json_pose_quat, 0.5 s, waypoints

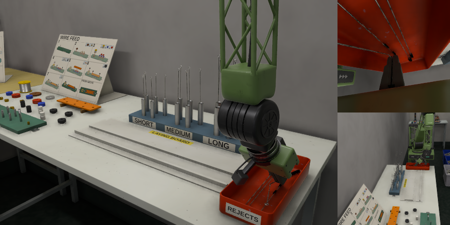R 485 -10 799, -15 -59 -79, 98 -21 -3, 0. Base. Camera 292 669 1206, 58 -74 -33, -79 -62 -1
{"arm": {"position": [0.485, -0.010, 0.799], "rotation": [0.189, 0.733, 0.600, -0.259], "gripper": 0.000}, "base": [0.000, 0.000, 0.000]}

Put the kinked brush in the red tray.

{"arm": {"position": [0.485, -0.010, 0.796], "rotation": [0.189, 0.733, 0.600, -0.258], "gripper": 0.014}}
